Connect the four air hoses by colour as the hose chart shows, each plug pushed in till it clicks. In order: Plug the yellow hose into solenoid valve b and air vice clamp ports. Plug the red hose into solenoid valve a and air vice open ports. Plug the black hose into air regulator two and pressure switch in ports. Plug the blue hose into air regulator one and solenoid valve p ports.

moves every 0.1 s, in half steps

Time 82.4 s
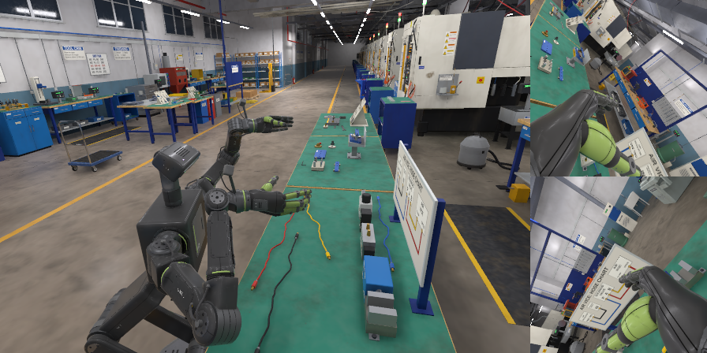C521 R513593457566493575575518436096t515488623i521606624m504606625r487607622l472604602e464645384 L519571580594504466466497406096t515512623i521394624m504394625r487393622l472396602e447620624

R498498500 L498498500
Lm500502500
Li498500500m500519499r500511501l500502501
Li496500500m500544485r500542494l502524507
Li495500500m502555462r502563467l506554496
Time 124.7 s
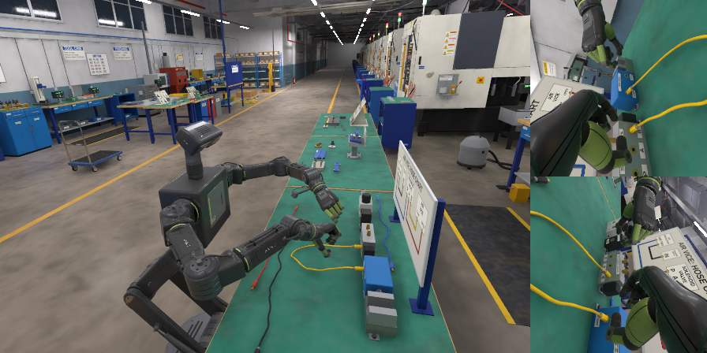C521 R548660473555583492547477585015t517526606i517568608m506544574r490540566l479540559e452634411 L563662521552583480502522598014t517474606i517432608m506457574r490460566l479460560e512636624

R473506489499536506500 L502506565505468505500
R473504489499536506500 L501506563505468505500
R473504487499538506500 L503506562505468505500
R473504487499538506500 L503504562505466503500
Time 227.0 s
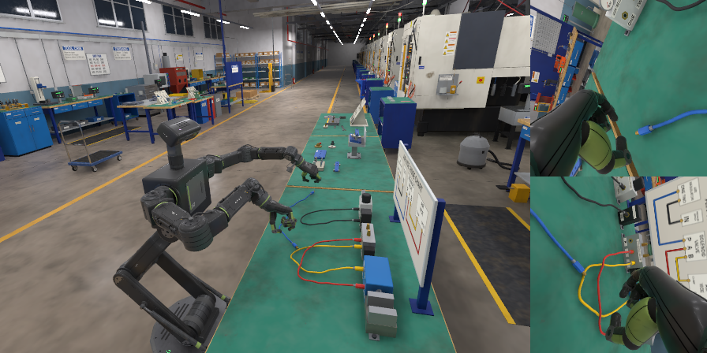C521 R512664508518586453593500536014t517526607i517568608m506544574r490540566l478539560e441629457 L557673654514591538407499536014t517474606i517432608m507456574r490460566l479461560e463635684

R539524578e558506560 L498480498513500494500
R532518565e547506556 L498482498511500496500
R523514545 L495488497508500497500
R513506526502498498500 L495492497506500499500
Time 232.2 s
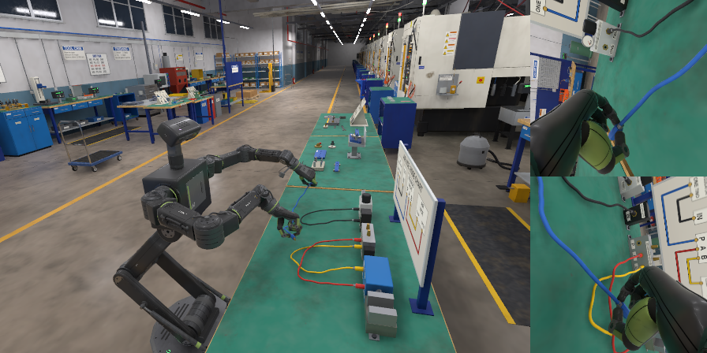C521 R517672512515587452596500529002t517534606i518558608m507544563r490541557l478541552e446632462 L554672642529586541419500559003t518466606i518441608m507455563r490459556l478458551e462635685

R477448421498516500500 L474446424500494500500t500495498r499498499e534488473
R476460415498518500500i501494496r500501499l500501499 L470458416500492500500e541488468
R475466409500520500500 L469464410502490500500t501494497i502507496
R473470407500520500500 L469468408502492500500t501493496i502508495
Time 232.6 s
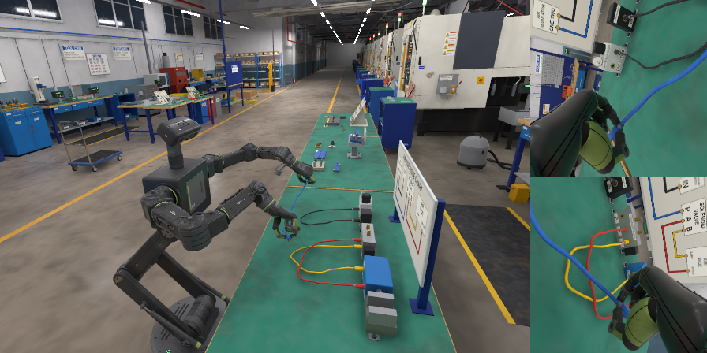C521 R513664496509586450598500518002t517534606i518558608m507545563r490542556l478542551e436628453 L548664627528586542416500554003t517466606i518441608m507455563r490457556l478458551e470632678

R473472407498520500500 L469470410500492500500t501491496i502509495
R476476417498518500500 L471474420500492500500t501490495i502511494
R479478431498516500500 L475478431500494500500t501489495i502512493
R485484450498512500500 L483484450500496500500t501490495i501510494
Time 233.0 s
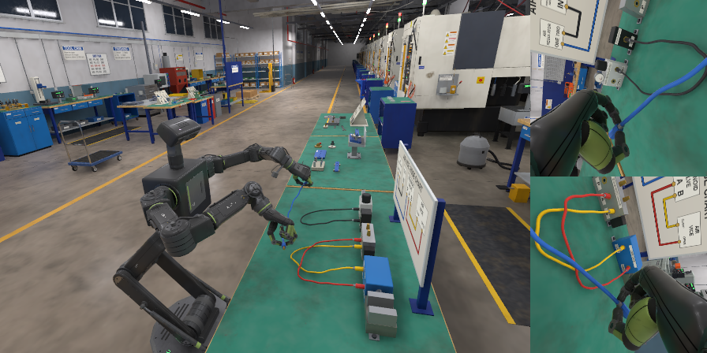C521 R507658475501586449600500502002t517534606i518558608m507545563r490542556l478542551e427627447 L542657606525586545413500549003t518466606i522442608m507455563r490457556l478458551e479630666

R490488469500506500500 L489488472t500495498i498507496
R494492487500502500500 L494494489500498500500t501496499i497505497
hold
R498498502 L498498500t501496498
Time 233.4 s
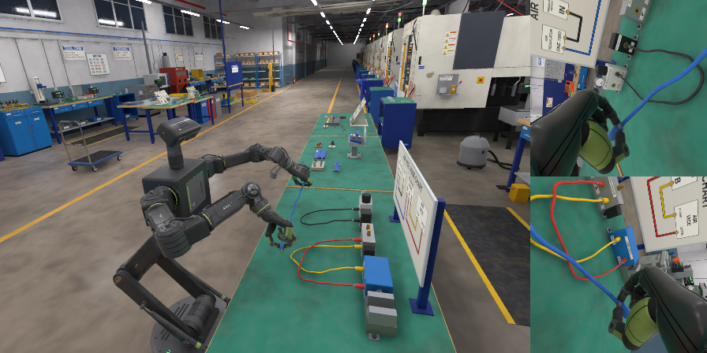C521 R506657470500586449600500499002t517534606i518558608m507545563r490542556l478542551e425627446 L540656602524586545412500548003t518466606i518441608m507455563r490457556l478458551e482629663

hold
hold
hold
R498498502
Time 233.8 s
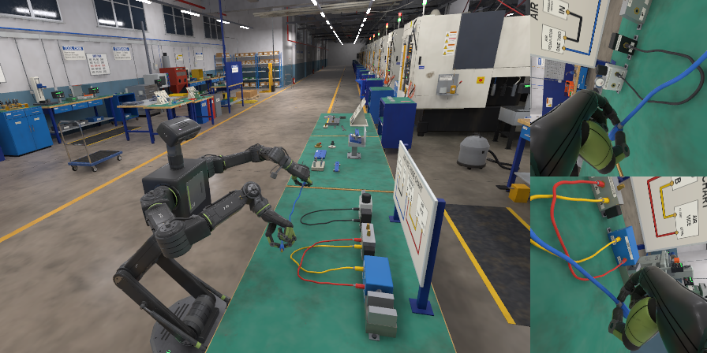C521 R506657471500586449600500499002t517534606i518558608m507545563r490542556l478542551e425627446 L540656602524586545412500548003t518466606i518441608m507455563r490457556l478458551e482629663

hold
hold
hold
hold
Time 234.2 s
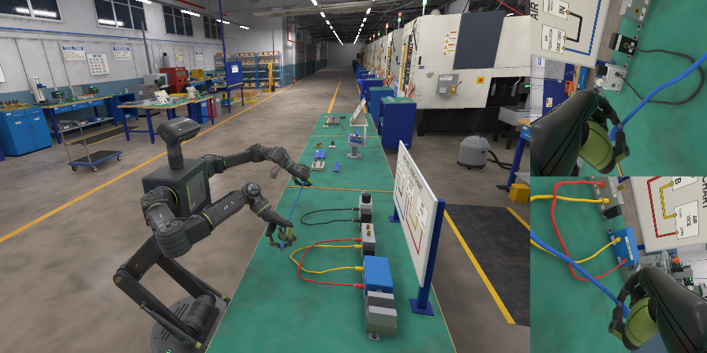C521 R506657471500586449600500499002t517534606i518558608m507545563r490542556l478542551e425627446 L540656602524586545412500548003t518466606i518441608m507455563r490457556l478458551e482629663

Rt501503499r499501500 B503502500
B510509500
B521518500
B531527500
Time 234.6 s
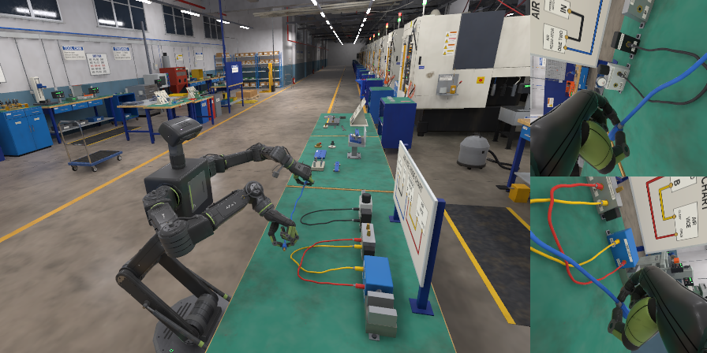C521 R510656472500586449600499499003t518534606i518558608m507545563r490543556l478542551e430627448 L544655604525586545412500548003t518466606i518441608m507455563r490457556l478458551e487629665

B539533500
B543537500
B544538500
R496498499500502500500 B542536500
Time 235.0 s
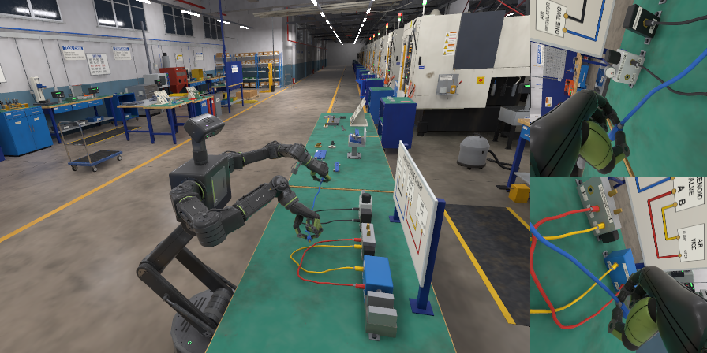C521 R533657484499586449600500499003t518534606i518558608m507545563r490543556l478542551e452627459 L568657616524586545412500548003t518466606i518441608m507455563r490457556l478458551e509629676

B537531500
B530525500
B520517500
B509508499
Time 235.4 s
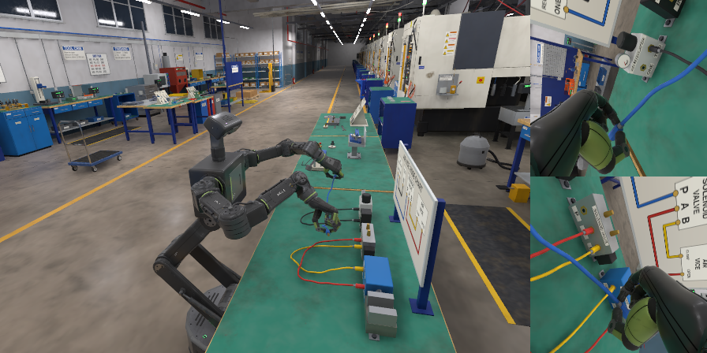C521 R548657492499586448600500499003t518534606i518558608m507545563r490543556l478542551e468626467 L583657623524586545412500548003t518466606i518441608m507455563r490457556l478458551e525629684

hold
hold
hold
L505502503500500500500
